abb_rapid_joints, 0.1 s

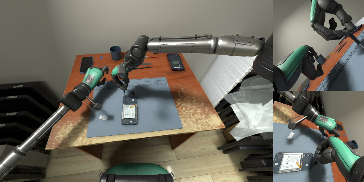R joints 100 22 -104 91 92 -49 6, 481 63 845, -14 -12 -98, 42 89 -17, 0, tips 16 37 124, 21 50 122, 4 48 119, -9 33 67, -19 34 62. L joints 10 39 -23 106 -14 -4 41, 578 161 824, 73 -24 -63, -54 37 -76, 10, tips 17 -29 107, 18 -65 108, 7 -44 74, -10 -41 65, -21 -40 59. Torso joints 216. Base. Head 0 44. Camera 148 0 1257, 60 0 -80, 0 -100 0
T_ROB_R: MoveAbsJ [100.0,21.5,-103.9,91.1,92.2,-48.8,5.5], vmax, fine, tool0;
T_ROB_R: g_MoveTo 0.0;
T_ROB_R: Set_thumb [16.1,36.8,124.1];
T_ROB_R: Set_index [20.7,49.7,121.8];
T_ROB_R: Set_middle [4.0,48.2,119.3];
T_ROB_R: Set_ring [-8.7,32.8,67.2];
T_ROB_R: Set_little [-19.5,33.8,62.2];
T_ROB_L: MoveAbsJ [9.8,38.6,-22.6,105.7,-13.8,-3.6,41.3], vmax, fine, tool0;
T_ROB_L: g_MoveTo 10.4;
T_ROB_L: Set_thumb [17.2,-29.0,106.6];
T_ROB_L: Set_index [17.7,-65.1,107.6];
T_ROB_L: Set_middle [6.7,-43.7,73.6];
T_ROB_L: Set_ring [-9.6,-40.7,65.5];
T_ROB_L: Set_little [-20.9,-39.6,59.3];
Set_torso [216.5];
Set_base [0.0,0.0,0.0];
Set_head [0.1,43.9];

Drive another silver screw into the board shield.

T_ROB_R: MoveAbsJ [101.7,21.8,-105.9,93.8,86.2,-47.6,20.0], vmax, fine, tool0;
T_ROB_R: Set_thumb [16.3,44.1,121.8];
T_ROB_R: Set_index [20.4,46.6,120.8];
T_ROB_R: Set_middle [4.5,45.9,118.2];
T_ROB_R: Set_ring [-8.8,32.0,67.8];
T_ROB_R: Set_little [-19.0,33.4,62.5];
T_ROB_L: MoveAbsJ [9.8,38.6,-22.6,105.8,-13.7,-3.7,41.3], vmax, fine, tool0;
T_ROB_L: g_MoveTo 10.2;
T_ROB_L: Set_middle [6.7,-43.7,73.8];
T_ROB_L: Set_ring [-9.6,-40.7,65.1];
T_ROB_L: Set_little [-20.7,-39.5,59.3];
Set_base [0.0,0.1,0.0];
Set_head [0.2,43.9];
